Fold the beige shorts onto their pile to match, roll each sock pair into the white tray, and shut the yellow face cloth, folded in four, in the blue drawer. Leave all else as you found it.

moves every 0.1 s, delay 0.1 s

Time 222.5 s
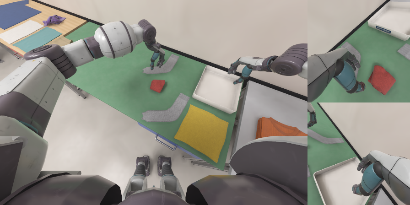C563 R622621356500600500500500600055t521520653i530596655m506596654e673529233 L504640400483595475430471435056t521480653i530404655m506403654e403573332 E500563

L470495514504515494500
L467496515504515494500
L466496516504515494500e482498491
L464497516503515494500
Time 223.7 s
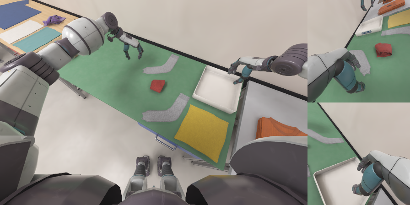C563 R622621356500600500500500600055t521520653i530596655m506596654e673529233 L462636420497600497401497484056t521480653i530404655m506403654e386574323 E500563

L475499511502508498500
L485501506501504499500
hold
hold
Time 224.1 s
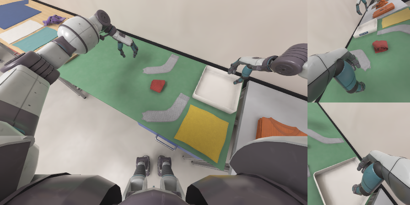C563 R622621356500600500500500600055t521520653i530596655m506596654e674529233 L454636424501600500400501493056t521480653i530404655m506403654e387574323 E500563

L500500500
R499500500t500498500i500502500m500502500
R491500500500501500500t500495500i500505500m500505500
R482500500500502500500t500491500i500508500m500508500 L500500500
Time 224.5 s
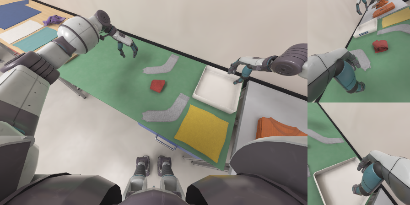C563 R621621356500600500500500600058t521519653i530597655m505597654e673529233 L453636424500600500400500492056t521480653i530404655m506403654e387574323 E500563

R476501500500502500500t500489500i500510500m500510500
R473501500501502500500t500489500i500511500m500511500
R471502500501503500500t500489500i500511500m500511500
R469502500501503499500t500489500i500511500m500511500
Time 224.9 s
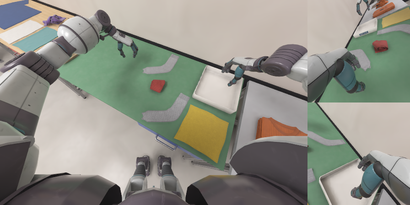C563 R611621356500600501503499600083t521507653i530610655m505610654e673538235 L453636424500600500400500492056t521480653i530404655m506403654e387574323 E500563

R466503501501503499500t500489500i500511500m500510500
R465504502501503500500t500489500m500510500
R463505502501503500500t501490499i500510499m500510500
R462505502501504500500t501493499i500508499m500508500e485551521
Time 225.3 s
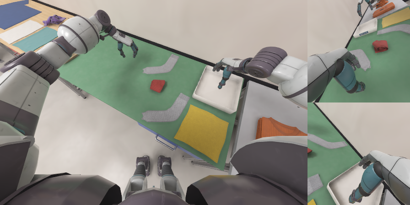C563 R597622357500600502508498600111t521491653i530623655m505624654e671556240 L453636424500600500400500492056t521480653i530404655m506403654e387574323 E500563

R460506503501504500500e481551526
R459507504501504499500e477551528
R458508504501504499500
R458508505501504499500
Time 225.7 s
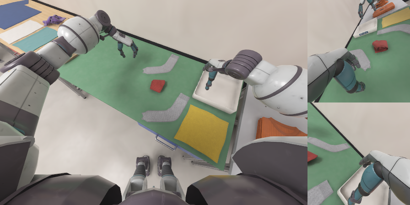C563 R581625358501600504514496599119t522487652i530629654m505630654e664577250 L453636424500600500400500492056t521480653i530404655m506403654e387574323 E500563

R457511506500504500500
R457510507501504500500
R457509508501504499500
R458510508501504499500
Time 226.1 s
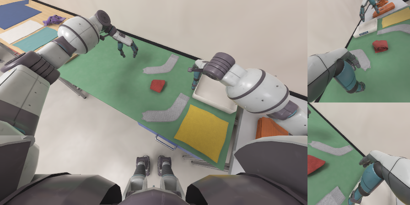C563 R563629361501600505520495598119t522487652i530629654m505630654e651597262 L453636424500600500400500492056t521480653i530404655m506403654e387574323 E500563

R458511510501504499500e462531530
R458511511502504499500e462527529
R457511512502504500500e459526528
R455512513502504500500e456525527
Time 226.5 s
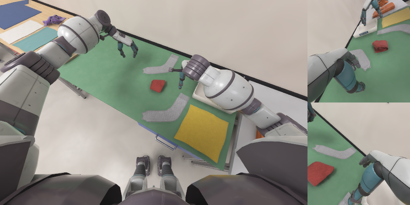C563 R546633365502600507526493596119t522487652i530629654m505630654e634610275 L453636424500600500400500492056t521480653i530404655m506403654e387574323 E500563

R453513515502503499500e454522527
R452513516502503499500e453519526
R453514516502503499500e454517523
R457516514502503499500e457515519
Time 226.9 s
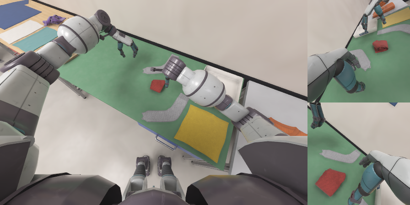C563 R526639372503600509531491595119t522487652i530629654m505630654e616620286 L453636424500600500400500492056t521480653i530404655m506403654e387574323 E500563

R462517513502503499500e462512514
R468518511502503500500e468510509
R476519509503503500500e476508504
R484521506502503500500e484508500
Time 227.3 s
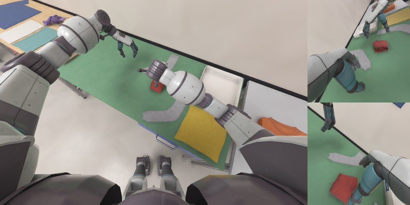C563 R511646377505599511535488593119t522487652i530629654m505630654e599625293 L453636424500600500400500492056t521480653i530404655m506403654e387574323 E500563

R491524504
R495526503
R497531501501500500500
R498533501e500507491
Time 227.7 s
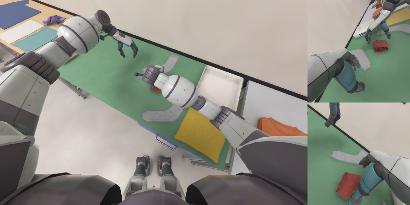C563 R507656379505599512537487592119t522487652i530629654m505630654e594628292 L453636424500600500400500492056t521480653i530404655m506403654e387574323 E500563

R499533500e501506492 L500500500
R500529501e500505492
R500518500
hold
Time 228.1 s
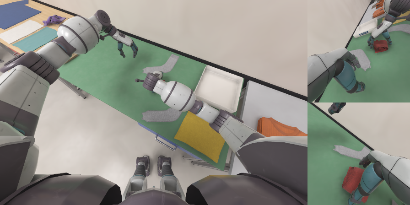C563 R507669379506599513537486592119t522487652i530629654m505630654e593631288 L453636424500600500400500492056t521480653i530404655m506403654e387574323 E500563

hold
hold
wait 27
Rt500502501i500498501m500498500
hold
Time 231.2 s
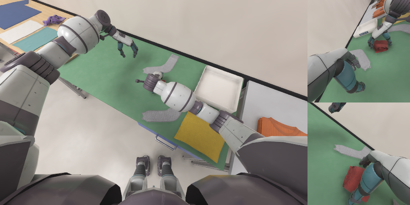C563 R507669379505599513537486592119t522487652i530629654m505630654e593631288 L453636424500600500400500492056t521480653i530404655m506403654e387574323 E500563

Rt500505501i500499500m500499500
Ri500497500m500497500
Rt500505501i500497500m500498500
Rt499500500i500499500m500499500
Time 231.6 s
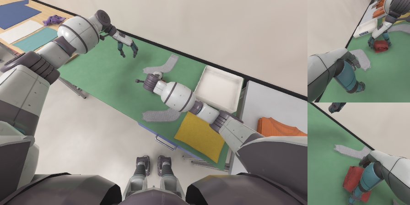C563 R507669379505599513537486592116t522490653i530626654m505628654e593631288 L453636424500600500400500492056t521480653i530404655m506403654e387574323 E500563

Rt499500500i500499500m500499500
Rt500508502i500493501m500496500
Rt500501500i500498500m500498500
Rt500501500i500499500
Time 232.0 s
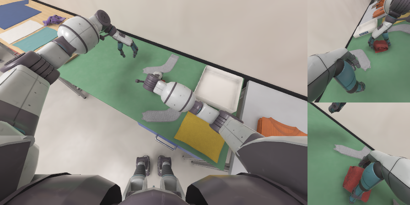C563 R507669379505599513537486592106t521496654i530620655m505624654e593631288 L453636424500600500400500492056t521480653i530404655m506403654e387574323 E500563

Rt500509501i500493501m500495500
Rt500497499i500501500m500498500
Rt500497499i500501500
Rt500505500i500496500m500497500
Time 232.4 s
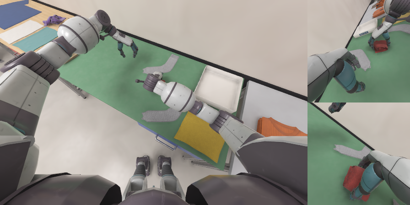C563 R507669379505599513537486592102t521497654i530619655m506621654e593631288 L453636424500600500400500492056t521480653i530404655m506403654e387574323 E500563

R500500499t500499499i500500499m500497500
Rt500501500i500501500m500499500
Rt500497499i500503499
Rm500499500
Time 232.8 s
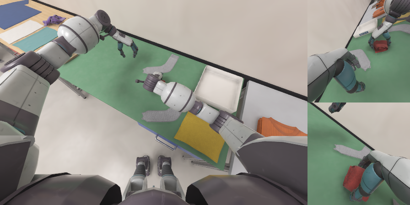C563 R507669379505599513537486592101t521497653i530618655m506619654e593631288 L453636424500600500400500492056t521480653i530404655m506403654e387574323 E500563

Rt500503500i500497500m500497500
Rt500509501i500495501m500496500
Rt501522501i500486501m500492500
Rt501531500i500480501m500489500
Rt501529497i500481499m500488499
Ri500486498m500489499
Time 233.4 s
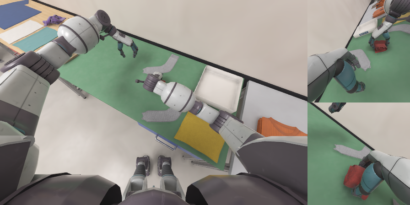C563 R507669379505599513537486592068t522518655i530604656m506610654e593631288 L453636424500600500400500492056t521480653i530404655m506403654e387574323 E500563

R500501500t500504499i500496499m500495500
Rt499486501i500508500m500502500
Rt499475502i500516501m500508501
Rt499476500i500515500m500508500
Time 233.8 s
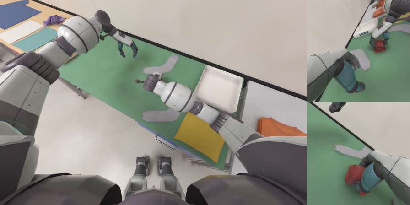C563 R507670379505599513537486592048t522530653i530595655m506602654e593631287 L453636424500600500400500492056t521480653i530404655m506403654e387574323 E500563

hold
Rm500502500
Rt500498500
hold
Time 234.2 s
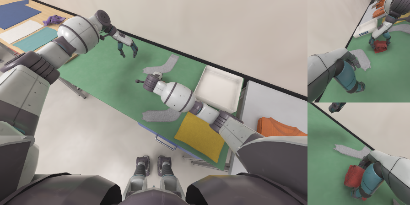C563 R507670379505599513537486592082t521507653i530610655m506610654e593631287 L453636424500600500400500492056t521480653i530404655m506403654e387574323 E500563

hold
Rt500502500i500499500m500499500
hold
Rt501511500i500494500m500497500
Rt501518500i500488500m500494500
Rt501520499i500487500m500492500
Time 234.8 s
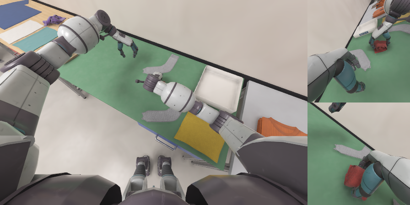C563 R507670379505599513537486592074t522513653i530606655m506608654e593631287 L453636424500600500400500492056t521480653i530404655m506403654e387574323 E500563

Rt501519498i500486499m500490499
Rt500510498i500491499m500491499
Rt500502500i500497500m500495500
R500500499t499491501i500505500m500501500
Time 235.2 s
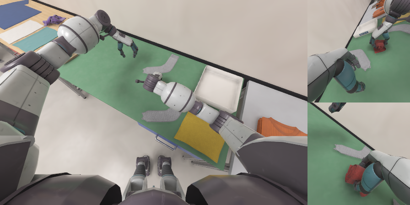C563 R507670379505599513537486592040t522533651i530591654m506596653e593631287 L453636424500600500400500492056t521480653i530404655m506403654e387574323 E500563

Rt499484502i500509501m500505501
Rt499485501i500509501
Ri500505500
Rm500501500
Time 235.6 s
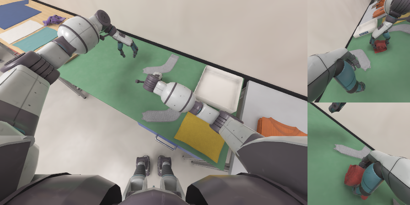C563 R507670379505599513537486592063t521517653i530600655m506601654e593631287 L453636424500600500400500492056t521480653i530404655m506403654e387574323 E500563

hold
Rt500502500i500499500m500499500
Rt500503500m500499500
Rt501510500i500495500m500497500
Rt501516498i500491499m500495499
Rt501518498i500488499m500493499
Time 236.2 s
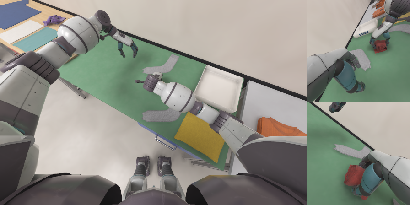C563 R507670379505599513537486592060t521519653i530599654m506600654e593631287 L453636424500600500400500492056t521480653i530404655m506403654e387574323 E500563

Rt501520496i500486498m500491498
Rt500510498i500492499m500493499
Rt500503500i500496500m500495500
Rt499497502m500497501
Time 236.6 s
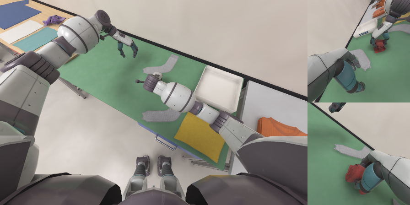C563 R507670379505599513537486592027t523540650i530584653m506590653e593631287 L453636424500600500400500492056t521480653i530404655m506403654e387574323 E500563

Rt500496502i500500501
R500501500t500493502i500503501m500500501
Rt500491501i500505501m500501501
Rt499491501m500502501
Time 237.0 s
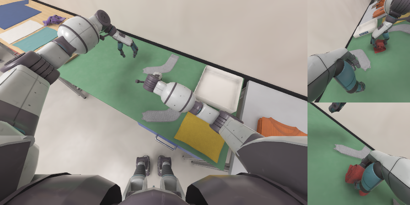C563 R507670379505599513537486592034t522533653i530586654m506589654e593631287 L453636424500600500400500492056t521480653i530404655m506403654e387574323 E500563

Rt499494500i500503500m500501500
hold
Rt500499500
Rt500502500m500499500
hold
Rt501512498i500493499m500496499
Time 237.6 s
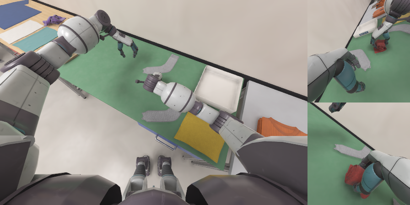C563 R507670379505599513537486592043t521527653i530590654m506589654e593631287 L453636424500600500400500492056t521480653i530404655m506403654e387574323 E500563

Rt502522495i500487497m500493498
Rt502527493i500483496m500491497
Rt502524492i500484496m501490497
R499500499i500487497m501491498
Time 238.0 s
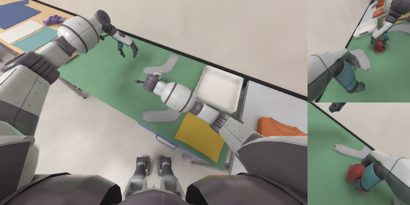C563 R507670379505599513537486592014t523546649i530579652m506583652e593631287 L453636424500600500400500492056t521480653i530404655m506403654e387574323 E500563

Rt502517494i499486496m500492498
Ri499486496
Rt501516495m500493499
Rt502520493i500484495m501492498
Rt501519493m501491498
Rt501517494i500486496m500492498
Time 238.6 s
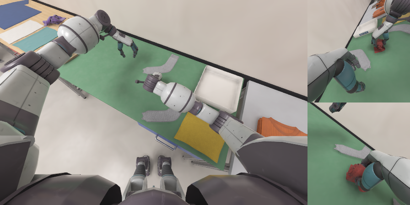C563 R507670378505599513537486592011t523547650i530577653m506578653e593631287 L453636424500600500400500492056t521480653i530404655m506403654e387574323 E500563

Rt501514495i500488497m500493498
Rt500512496i500489497m500494498
Rt500509498i500491498m500495499
Rt500506498i500493498m500496499
Rt500505499i500495499m500497499
Rt499502500i500497500
R501497500499500500500t499500501i500498500m500498500
R501492501497500501500t499500500i500499500m500499500
R501486502496500502500t499500500
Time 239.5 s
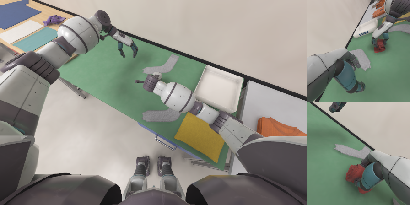C563 R507669378505599512537486592015t522542652i530577654m506578654e593631287 L453636424500600500400500492056t521480653i530404655m506403654e387574323 E500563

R501483503495500502500
R503481503494500502500
R503480504494500503500t500501500i500499500e501492511
R504479504493500503500
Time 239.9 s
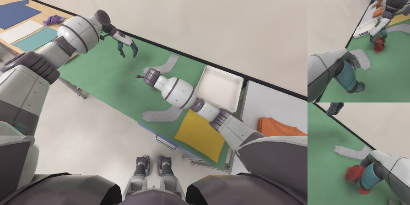C563 R507663379502600506537494593017t522540653i530577654m506578654e593630290 L453636424500600500400500492056t521480653i530404655m506403654e387574323 E500563

R504479503492500503500t500501500
R505480503491500503500i500499500
R506481503491500503500
R507481503492500503500
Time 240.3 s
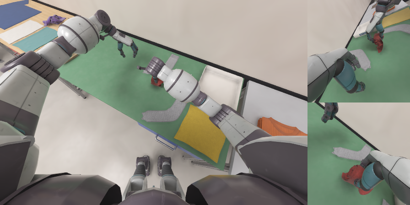C563 R509655380498600495537506593018t522539653i530578655m506578654e593627294 L453636424500600500400500492056t521480653i530404655m506403654e387574323 E500563

R508482503492500503500
R509484502492500503500
R509486501493500503500
R508488501494500502500m500499500
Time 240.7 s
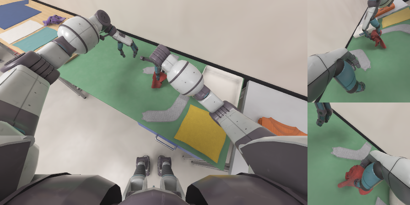C563 R512647380493598483537518591018t522539653i530578655m506578654e593624297 L453636424500600500400500492056t521480653i530404655m506403654e387574323 E500563

R507490501495500502500e503493507
R504494501496500501500
hold
hold
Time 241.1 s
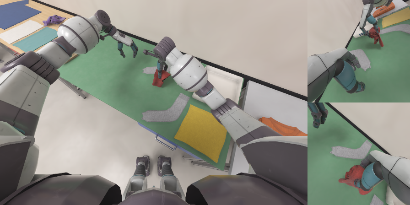C563 R515643380490597476536526590018t522539653i530578655m506578655e594622300 L453636424500600500400500492056t521480653i530404655m506403654e387574323 E500563

hold
hold
hold
hold
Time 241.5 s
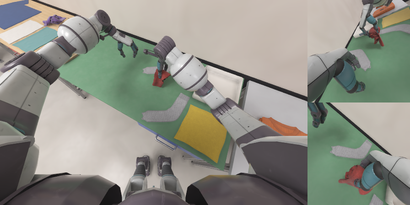C563 R515643380490597476536526590018t522539653i530578655m506578655e594622300 L453636424500600500400500492056t521480653i530404655m506403654e387574323 E500563

hold
hold
hold
hold
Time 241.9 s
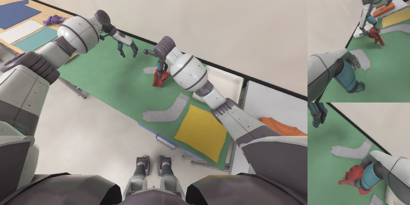C563 R515643380490597476536526590018t522539653i530578655m506578655e594622300 L453636424500600500400500492056t521480653i530404655m506403654e387574323 E500563

hold
hold
hold
hold
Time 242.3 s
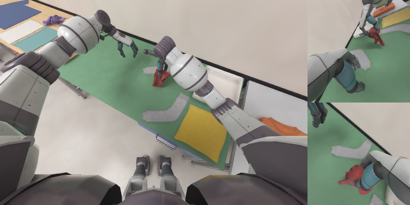C563 R515643380490597476536526590018t522539653i530578655m506578655e593622300 L453636424500600500400500492056t521480653i530404655m506403654e387574323 E500563

R508495500
R517491500499501501500
R523488500498501501500
R524488500497501501500
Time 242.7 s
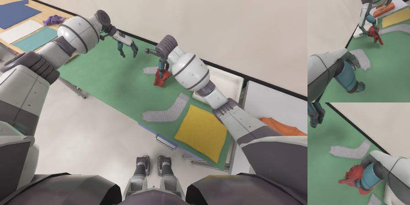C563 R518641380490596476537526589018t522539653i530578655m506578655e596622299 L454636424500600500400500492056t521480653i530404655m506403654e387574323 E500563

R526486500497501501500
R528486500497501501500
R530486500497501501500e524488498
R533487500497501501500e535477501
